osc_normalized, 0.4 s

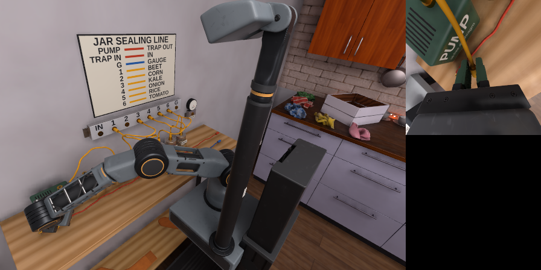R 434 493 59, 52 -23 -82, -65 -73 -21, 14. Base. Camera -214 551 757, 51 -68 -53, -76 -65 10

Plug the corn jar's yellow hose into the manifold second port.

[0.058, -0.247, 0.341, 0.165, -0.030, -0.367, 0.99, 0.000, 0.000, 0.000]
